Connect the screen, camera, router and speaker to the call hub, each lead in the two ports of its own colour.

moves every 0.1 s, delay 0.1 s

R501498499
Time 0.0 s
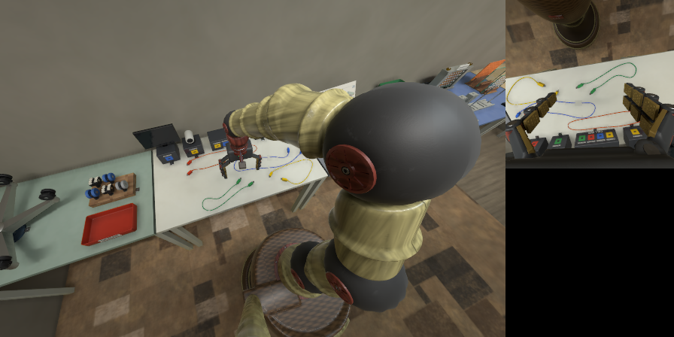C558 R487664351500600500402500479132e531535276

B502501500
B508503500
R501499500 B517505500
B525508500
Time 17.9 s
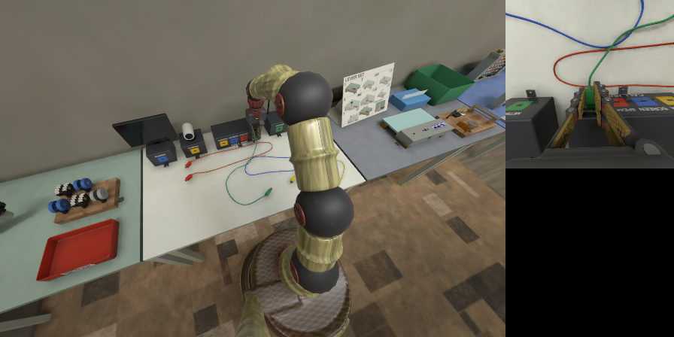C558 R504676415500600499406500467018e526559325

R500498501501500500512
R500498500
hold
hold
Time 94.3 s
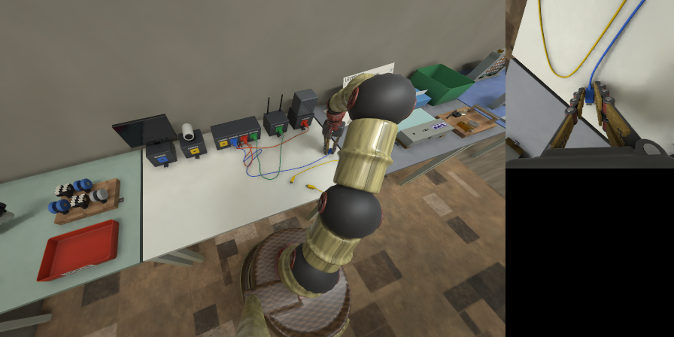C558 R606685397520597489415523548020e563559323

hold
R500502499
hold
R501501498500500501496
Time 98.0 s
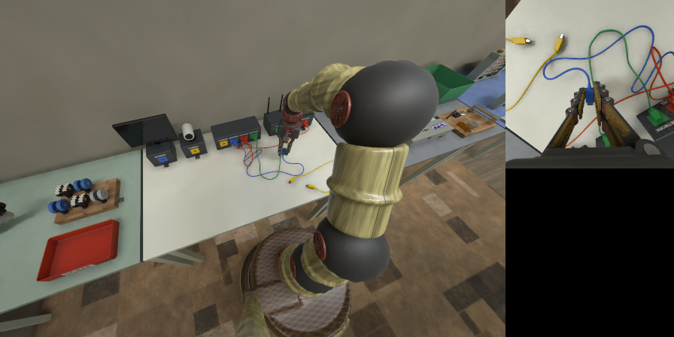C558 R535668382501600500404501527018e541541296

R437496487499492502500
R437497487500491502500
R437498487500491501500
R437498486500492501500
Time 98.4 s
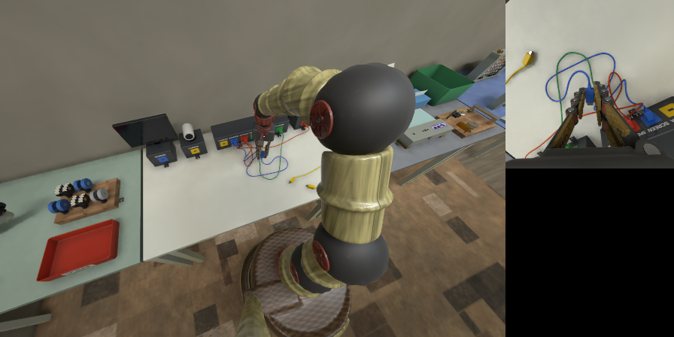C558 R508667377501600500401501515018e533540293

R437498487500492501500
R437498487500491502500
R437498487499491502500
R437499487499492501500
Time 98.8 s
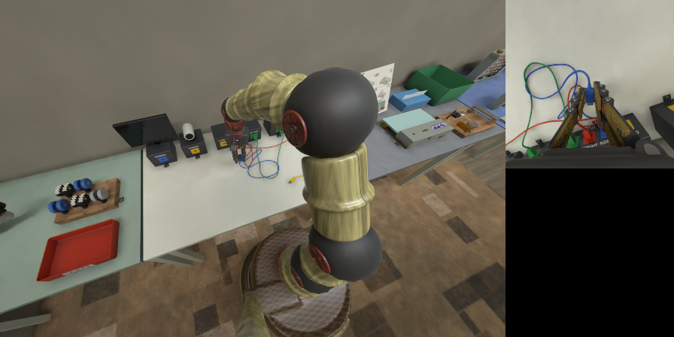C558 R481667372501600500400501503018e524541293

R437499487500492501500
R437500487500491501500
R437500487500491502500
R437501487500492502500
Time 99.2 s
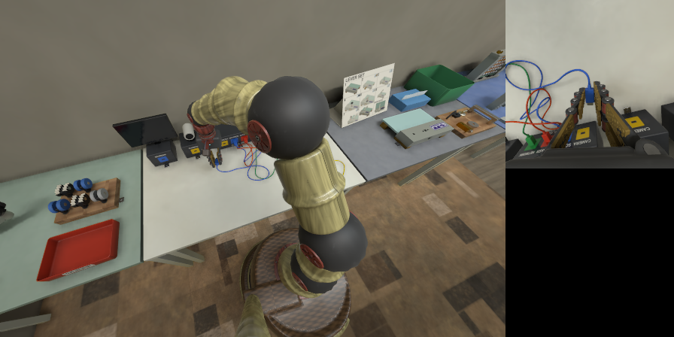C558 R454667366501600500401501490018e512545295

R437501487500492501500
R437501488500491501500
R437502489500492501500
R437502490500492501500
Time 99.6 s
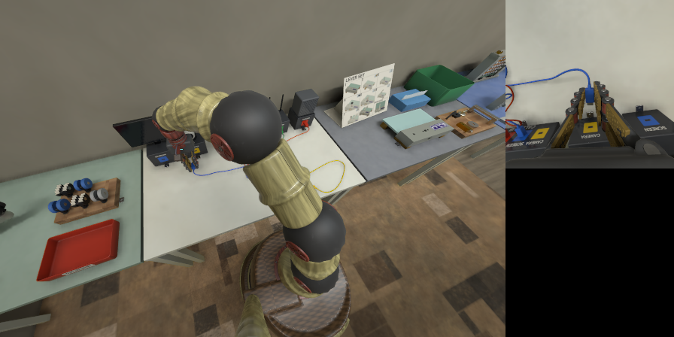C558 R426668361501600500402501478018e498551298

R436503492500493502500
R438505495500495502500
R447509503500497501500
R459512511500498501500
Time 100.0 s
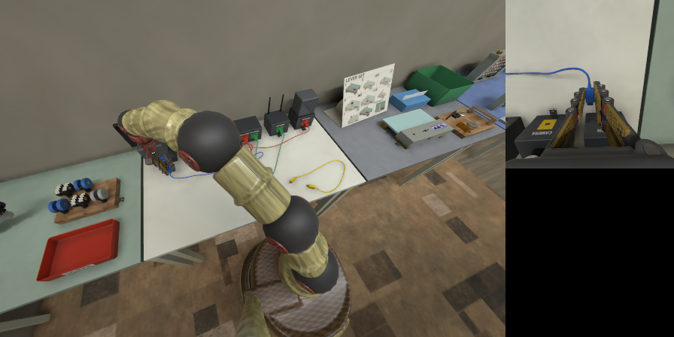C558 R400670358501600500405501469018e482562301

R476513516
R489510517
R497505512
R499502506
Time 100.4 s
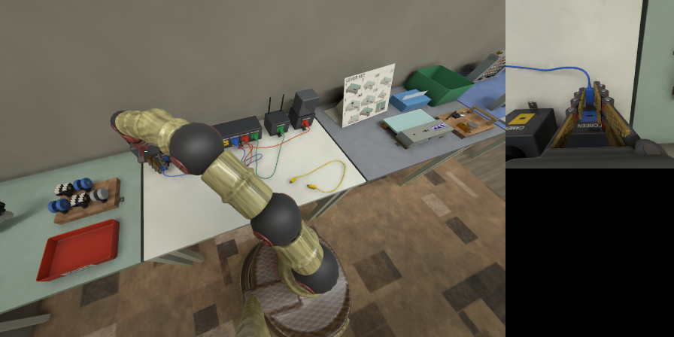C558 R390675365500600500405500468018e473573306

R500500502
hold
hold
hold
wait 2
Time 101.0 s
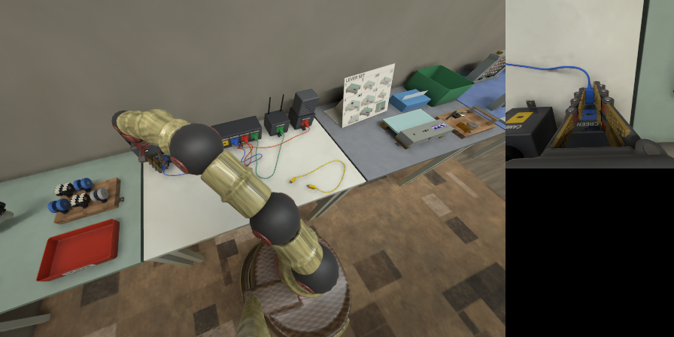C558 R390676366500600500405500468018e472575307

R502498500
R503498500
hold
R503498499
hold
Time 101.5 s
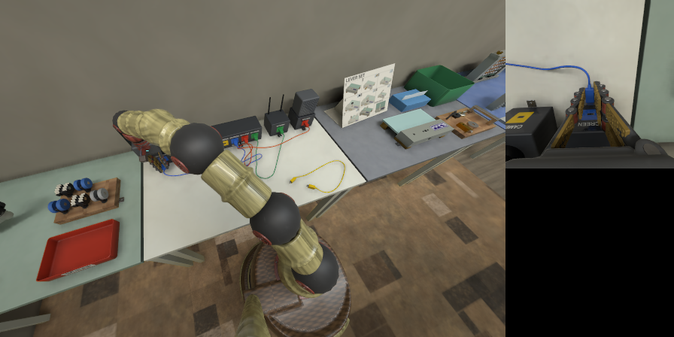C558 R390676366500600500405500468018e472575307

hold
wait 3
R500498502
R499498505500499500500
R498498507
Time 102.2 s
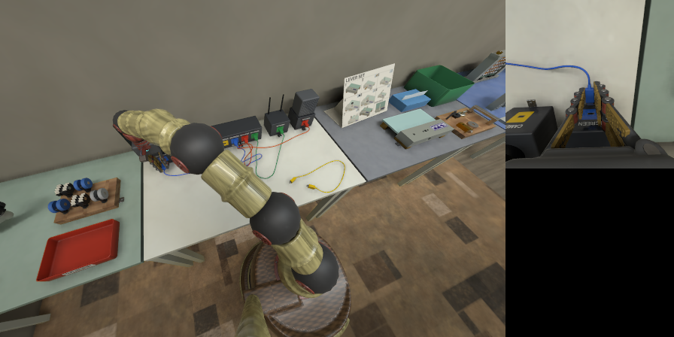C558 R390676367500600500405500468018e472575308

R498498508
R498497508
R499498507
R499498505
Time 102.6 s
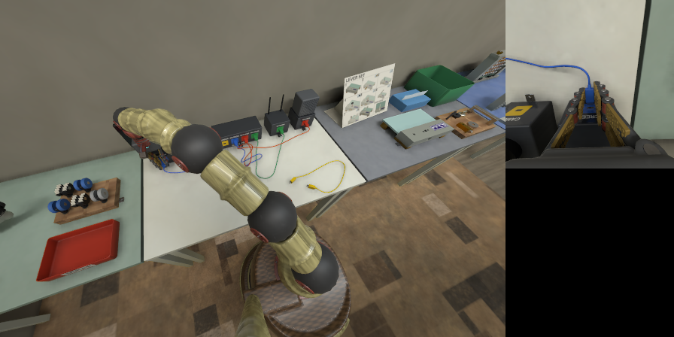C558 R389676371500600500405500467018e471578310

R499498504
R500498503
R500499504501499501500
R499499505
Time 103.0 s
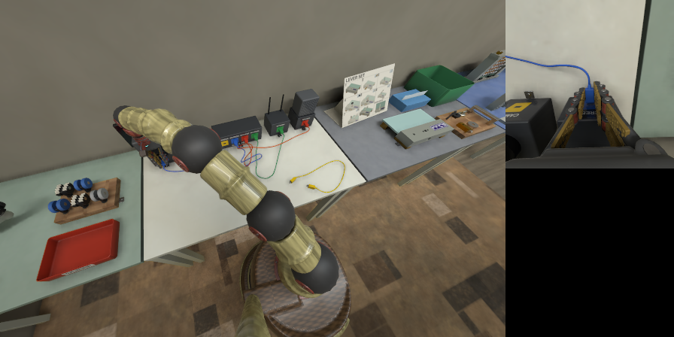C558 R388676373500600500406500467018e470580311

R499499505501500500500
R498499506
R498499507
R498499508502500502500
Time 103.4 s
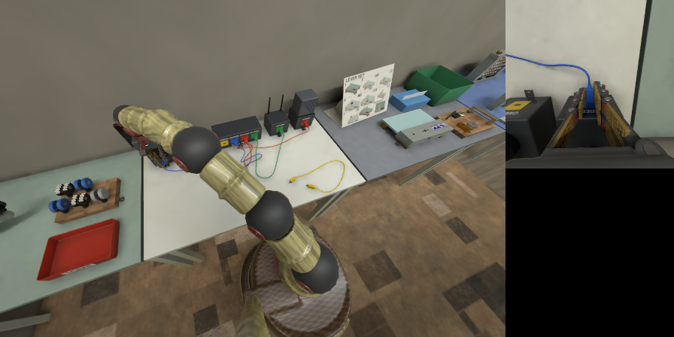C557 R387676374501600500406501467018e469581313

R498499508
hold
hold
R499499505
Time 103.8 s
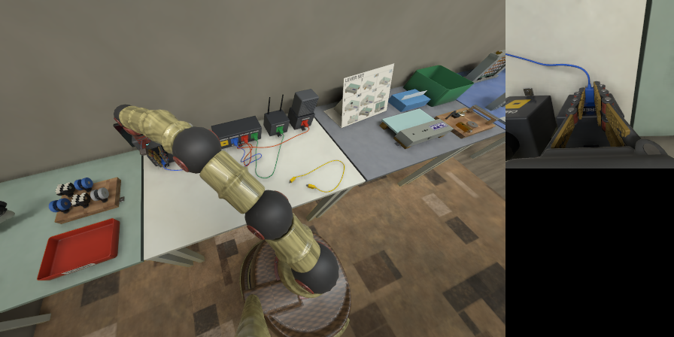C557 R387676375500600500406500467018e468582314

R500499503
R500499502e497499501
Re497501501
hold
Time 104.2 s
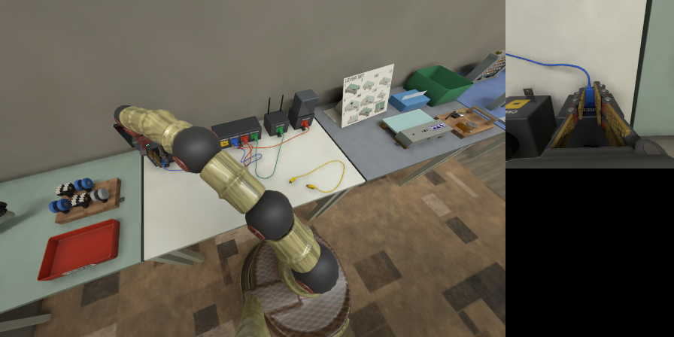C557 R387677375500600500406500467018e468582313

hold
R500498502501500500512
R501498501
R501498500
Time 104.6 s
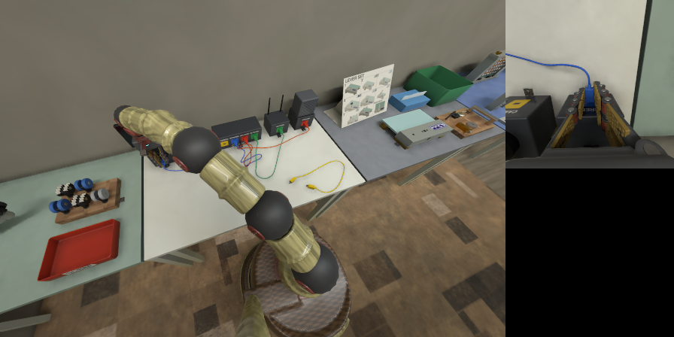C557 R387677374501600500406501467018e468582313

R501497500
R501494500
R501490499
R503481497500500501500
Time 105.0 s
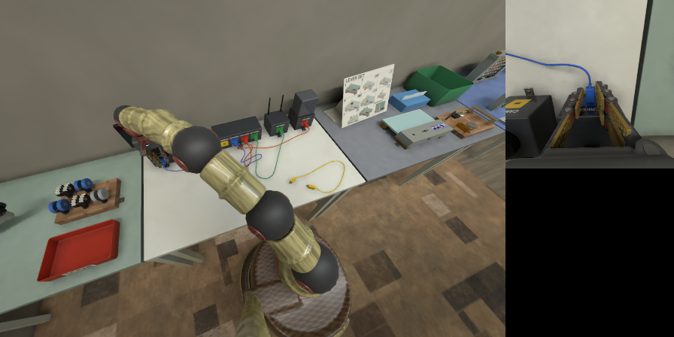C558 R388676374500600500406501467029e469581312

R508473494
R525473493500499501500
R541478493500496501500
R554483495499491502500
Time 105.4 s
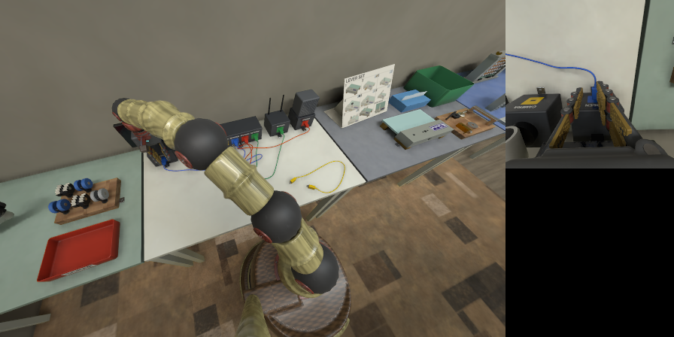C558 R395667372499600501406499465030e475573309

R560489495498486504500
R561493496496481504500
R560495496495478505500
R559497497495477505500
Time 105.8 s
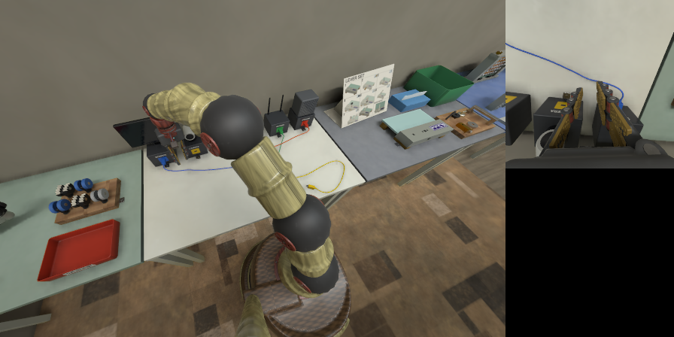C558 R419663370493600496417492445030e492557304

R560497497495477504500
R560497498494476504500
R559498498494476504500
R559499498493477503500
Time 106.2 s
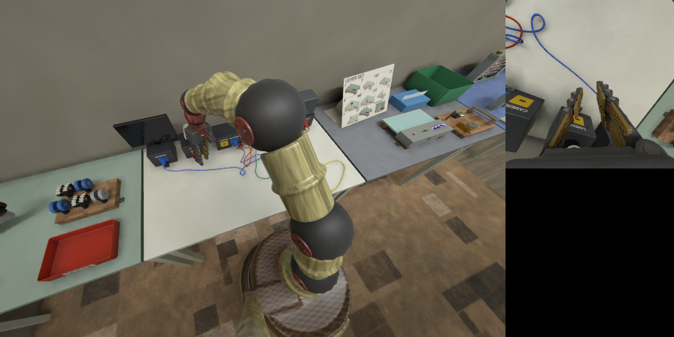C558 R444663369488598486442481421030e507550303

R559499498493477502500
R558500498493476501500
R558501498493476501500
R558501498493476500500
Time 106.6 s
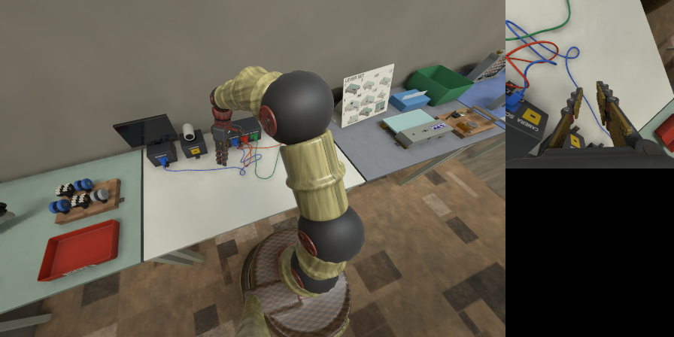C558 R469664368491596473473471408030e517548304

R559501498493476500500
R558502498492476499500
R558502499492476498500
R557503499493476498500
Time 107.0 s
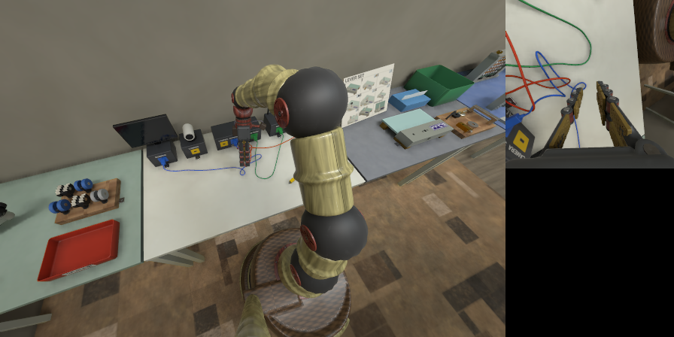C558 R493665367501592462507462408030e523548308

R558503498493476497500
R558503497493476496500
R557504497494476496500
R557506496494478496500
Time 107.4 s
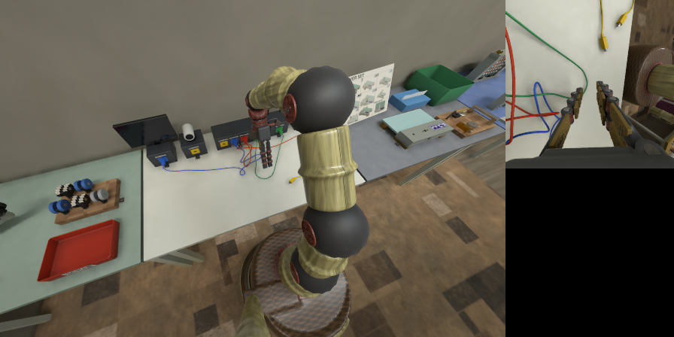C558 R518667366518588456536452420030e527549311

R557508495495480495500
R551510495497485496500
R542512493498491497500
R529514492499495498500
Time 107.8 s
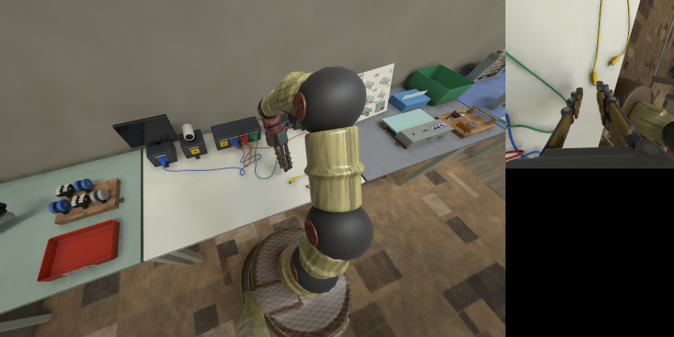C558 R540672363533584457553446434030e532550311

R516514493
R507509496
R504505497
hold
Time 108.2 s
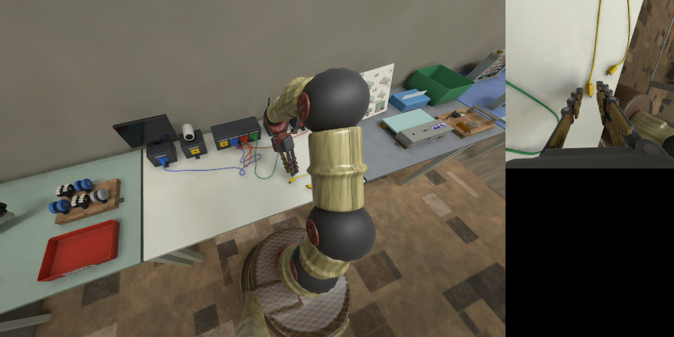C558 R546677360535583457554445436030e534551312

hold
R500499500
hold
Re498496507
hold
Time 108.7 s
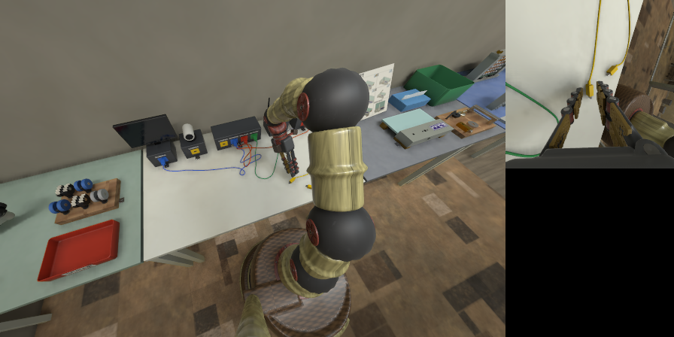C558 R546678360535583457554444436030e534551312

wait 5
R500499499
hold
hold
hold
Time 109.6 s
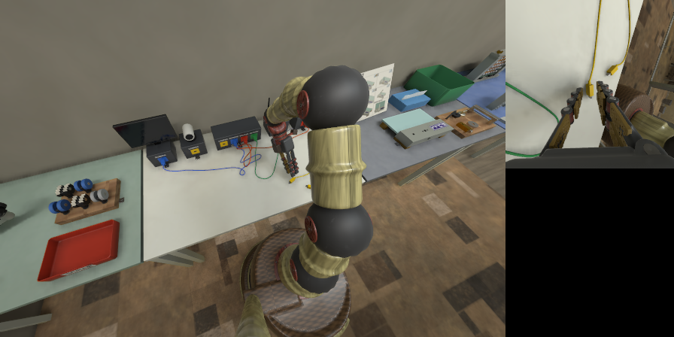C558 R546678360535583457554444436030e533550313

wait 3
R501501498500499500490
R502504497
R502506496501499500500
R502506495501499500500
R502506495500498500500
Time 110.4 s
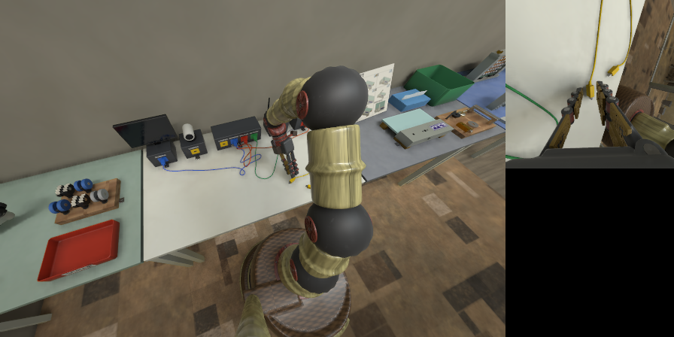C558 R547680359536583458554445437027e533550313

R502507496
R502508497500499500500
R503509497
R504505496
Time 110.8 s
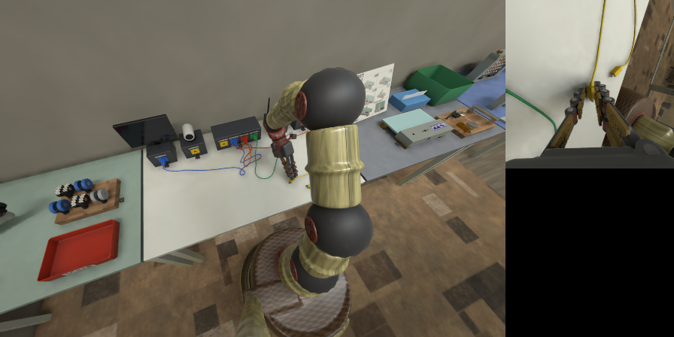C558 R547683358537583459555444438020e533551314

R505500495
R506500493
R507502493501500501500
R507502493506500506500
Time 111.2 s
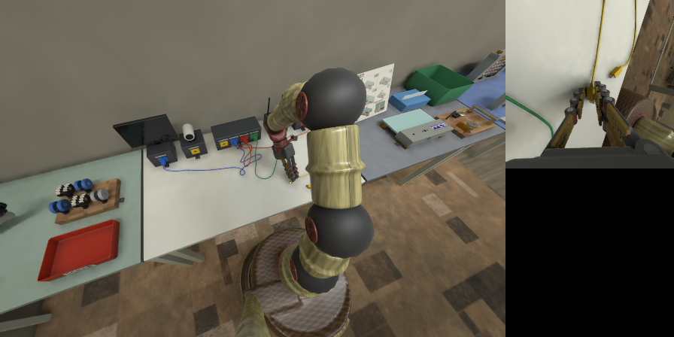C558 R549684357537583459555444438020e534551313

R507501493512500511500
R506501493515502514500
R505501495515504514500
R504501497514505511500
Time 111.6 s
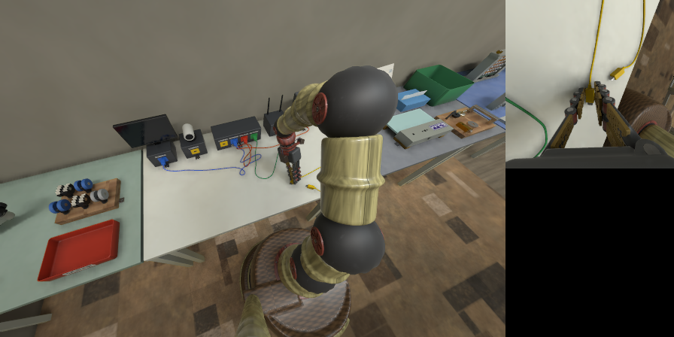C558 R551685354526592471561461431020e539545303

R503503497511505509500
R502503497506503505500
hold
hold
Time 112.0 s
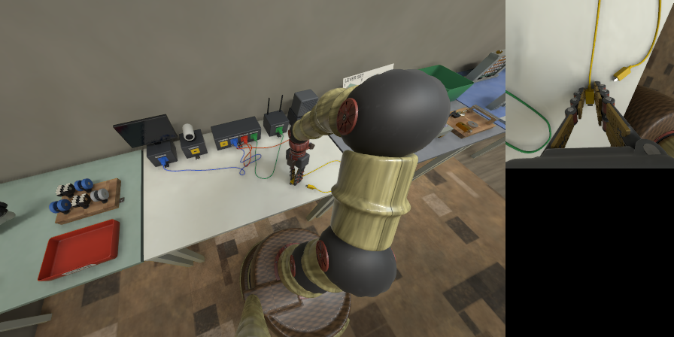C557 R552686354512598485560481422020e543541293

hold
hold
hold
R502500496506500505496
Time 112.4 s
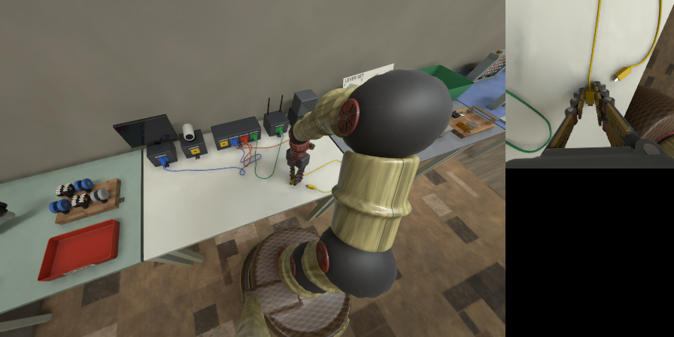C558 R552686354512598485560481422019e543541293

R503498495513500510497
R503497495511500509495
R502497498506500505500
R500500500
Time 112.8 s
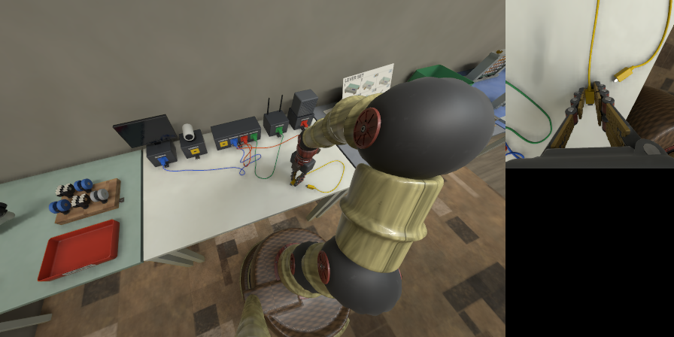C557 R553686352501600499561498421018e544539284

R500501500
R500503499
R500505498
hold
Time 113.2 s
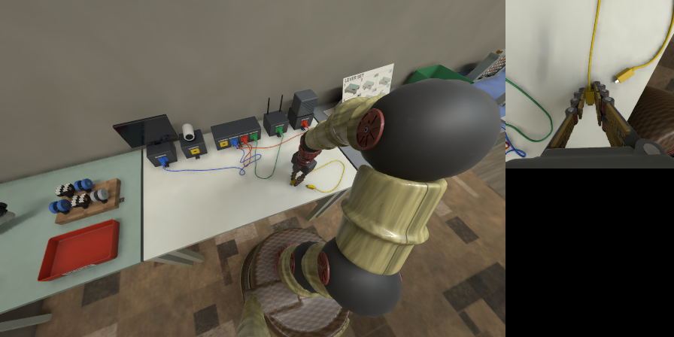C558 R553686352500600500561500421019e545539284

hold
R499499499500500500490
R496492500
R493482502
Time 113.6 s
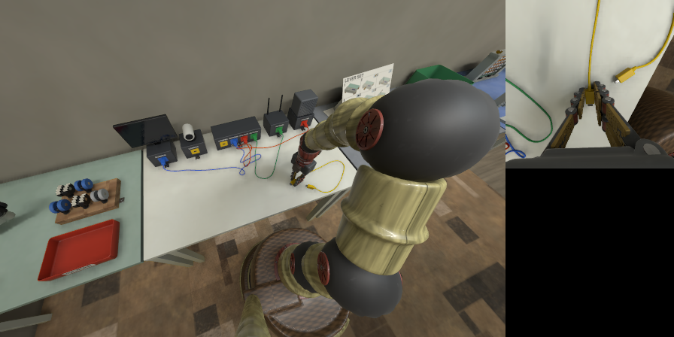C558 R552686353500600501561500421018e545539283

R488473504500502500500
R478469507500508500500
R468471510499516500500
R460478513500524500500
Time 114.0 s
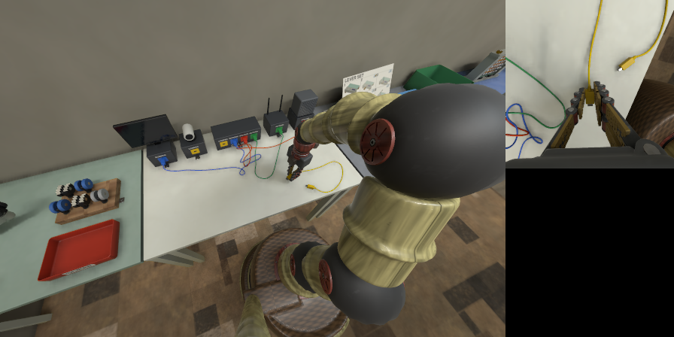C557 R545675355501600501554500416018e543537278

R456485514500529501500
R455489514500531501500
R455492514500532501500
R455495514501532501500
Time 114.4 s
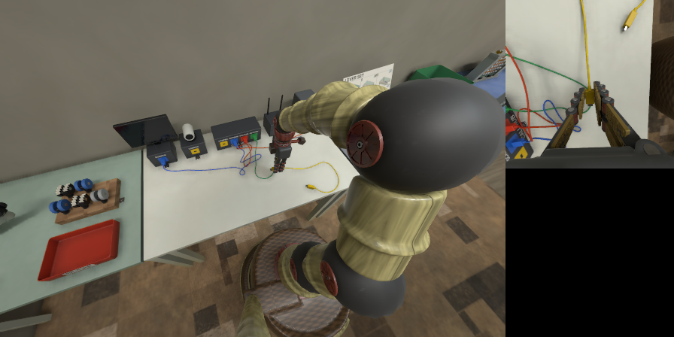C558 R526669361501600500515500401018e539536279

R454496514501532501500
R454496514500532501500
R454498514500532501500
R454499514501532501500
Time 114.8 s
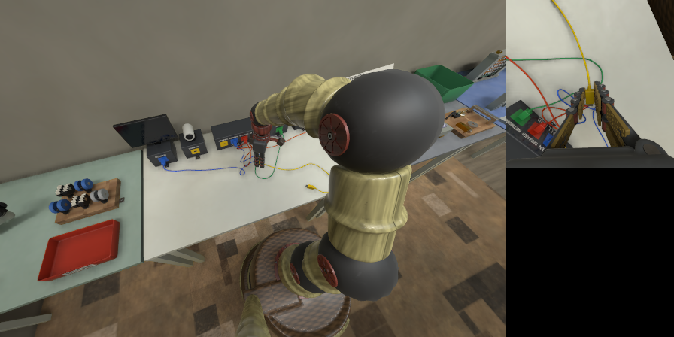C558 R506668368501600500468500405018e533538285

R454500514501532501500
R455501514501532501500
R455503515500532501500
R455505517501531501500
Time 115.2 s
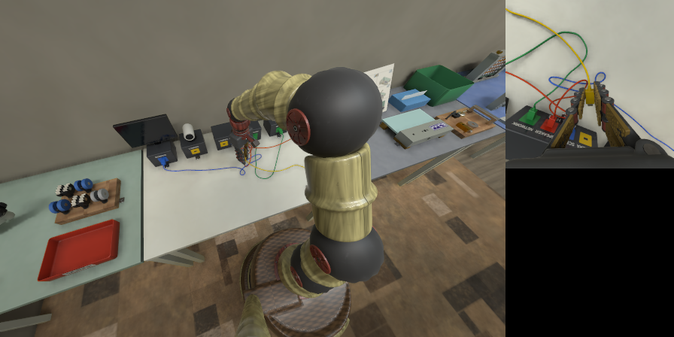C558 R486668374501600500428501431018e525541294

R457507520501530501500
R465510524501523501500
R474513527501515501500
R484513524500508501500
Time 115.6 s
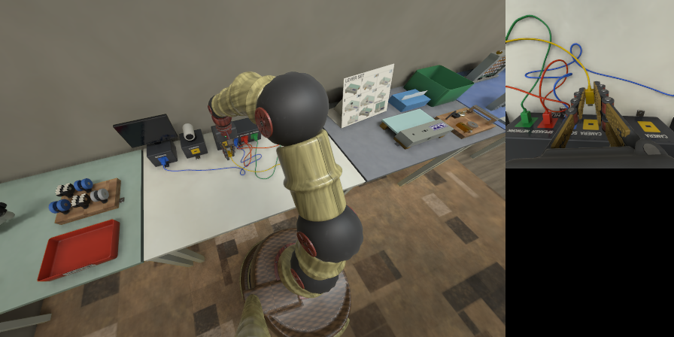C558 R470672383501600500407501463018e515548304

R492511518
R498506511
R500502505501500501500
R500500502
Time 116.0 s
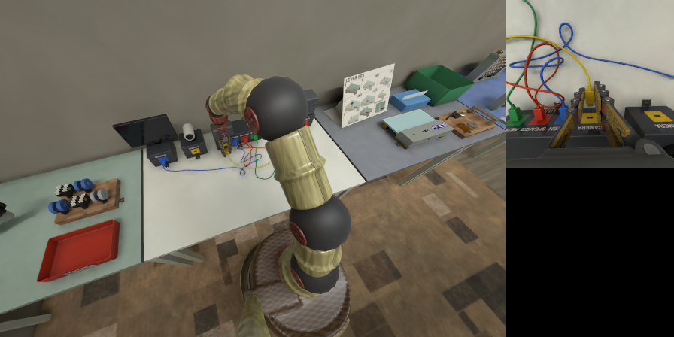C558 R466677390500600499406500467018e511554311

hold
hold
hold
hold
hold
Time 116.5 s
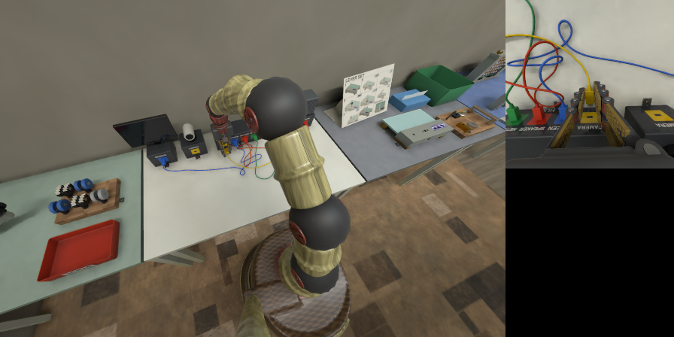C558 R466677391500600500406500467018e511554312

hold
R502497499
hold
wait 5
R500498502501500500500
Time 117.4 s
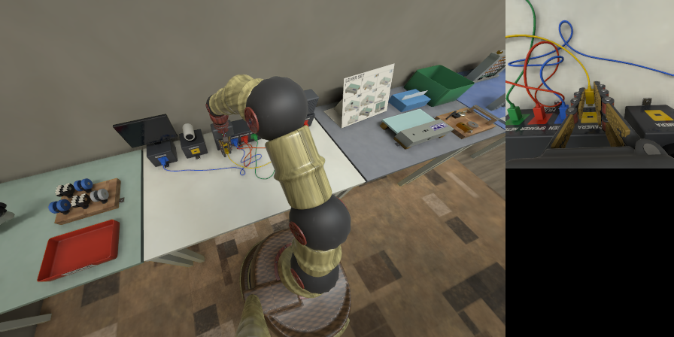C558 R466677391500600500406500467018e511554312

R499499505501501501500
R499499508501501501500
R498499510
R498498510501500501500
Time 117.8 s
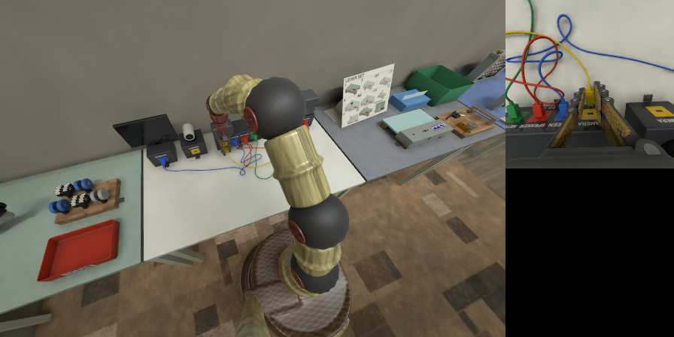C558 R465677393500600501405500468018e510555313

R498498509
R499498506501500500500
R499498504
R499498504501500500500
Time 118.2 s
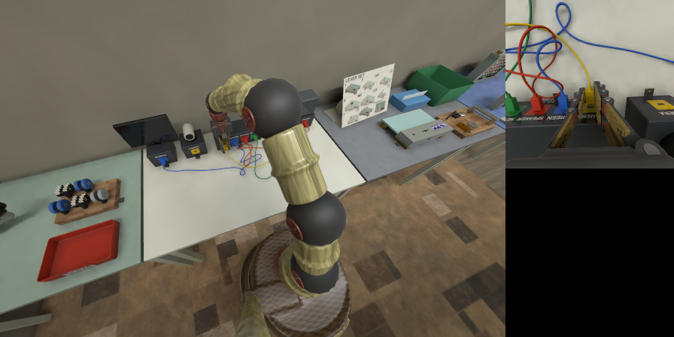C558 R464677397499600502405500468018e510556315

R500498504
R500499504
R499499505
R499499506501500501500
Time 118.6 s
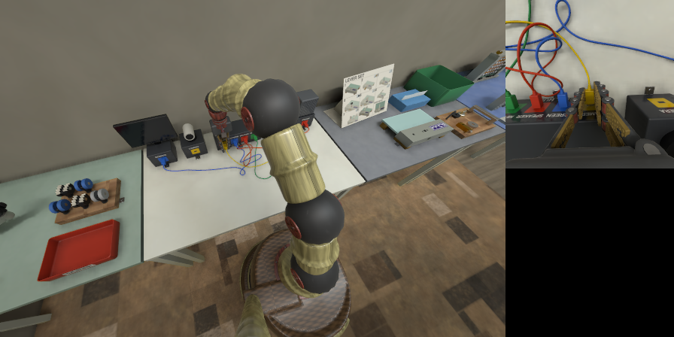C558 R463677399499600502405500468018e509557317

R499499507502500501500
R498499508
R498499508
R499498506502500501500
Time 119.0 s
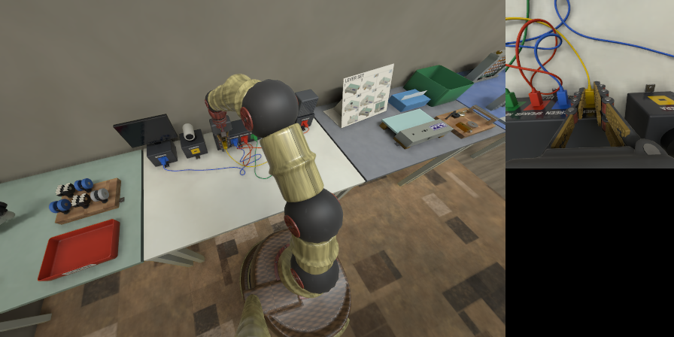C557 R463677400499600502405500468018e508558318

hold
R499498504
R500498502501501501500
R500498501
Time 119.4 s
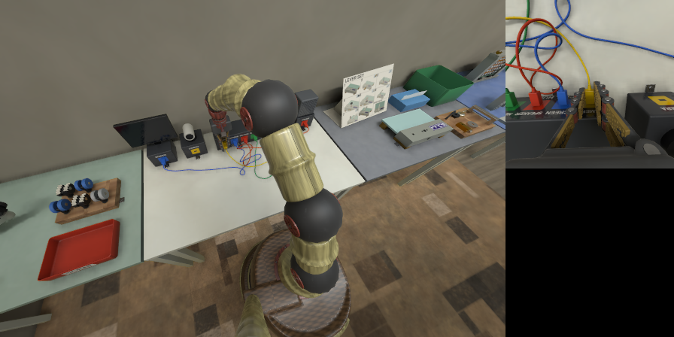C557 R463677401499600502405500467018e508558319

hold
hold
R501498501501500500512
R501498500
hold
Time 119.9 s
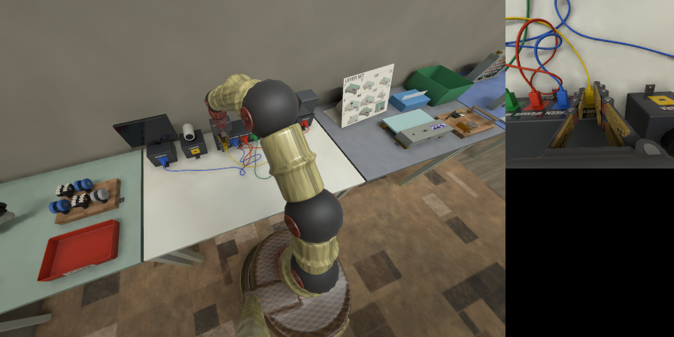C558 R463677400499600502405500467018e508558318

hold
R502495498
R502490497
R504482495
